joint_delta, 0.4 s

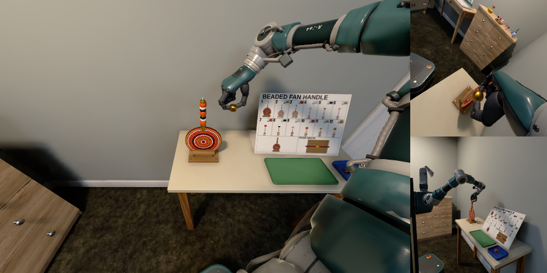R joints -22 135 8 83 -8 76 91, 484 -313 291, -3 0 -100, 15 99 0, 11, tips 17 29 107, 17 64 108, 7 45 63, -10 42 56, -22 42 51. Torso joints 527. Base. Head -25 42. Camera 128 -40 555, 67 -31 -67, -42 -91 0

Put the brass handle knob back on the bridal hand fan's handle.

R384524659376470653429489t500505498i501493497m500500500r500500501l501500500 B500500500 E501500
